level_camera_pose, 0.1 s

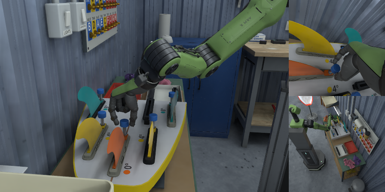R -51 327 641, 0 100 0, -81 0 58, 11, tips 4 30 125, 25 68 125, 6 44 70, -10 42 62. Base. Camera 485, 0 36 93, 100 -1 0
R487582410500600500419500558011t500500500i500500500m500500500r500500500 B500500500

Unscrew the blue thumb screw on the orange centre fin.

R487582410499600500419499558015t511497500i490501500r500500499
